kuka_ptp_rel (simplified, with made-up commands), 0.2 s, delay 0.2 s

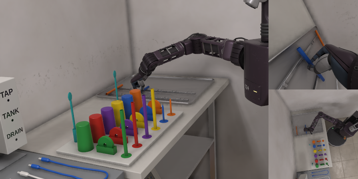R joints 104 81 -114 96 49 -74 58, 447 -525 23, -20 -24 -95, 77 -64 0, 2, tips 13 27 104, 14 47 105, 5 37 58, -8 34 52, -17 33 47. Torso joints 524. Base. Camera 765 1157 555, -16 -94 -29, -98 20 -9

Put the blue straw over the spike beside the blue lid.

PTP_REL {A1 2.31, A2 1.56, A3 2.84, A4 1.86, A5 5.30, A6 -1.22, A7 -3.27}
GRIP(0.0)
